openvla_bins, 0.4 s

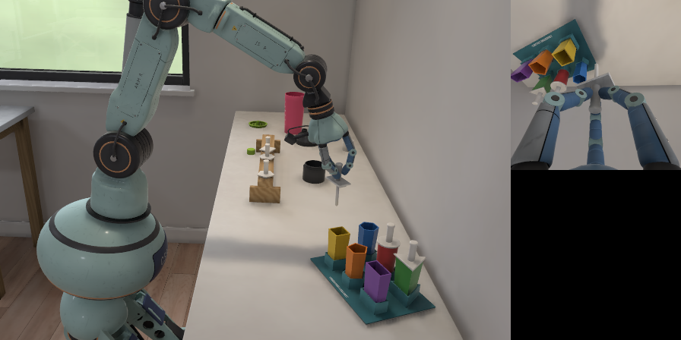R 204 2 1195, 31 88 36, 51 -47 72, 10, tips 0 -14 146, 11 6 146, -10 5 145. Base. Camera 673, 3 -93 -38

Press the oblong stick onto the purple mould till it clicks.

147 156 58 128 133 134 0 128 128 128 128 128 128 128 128 128 128 128 128
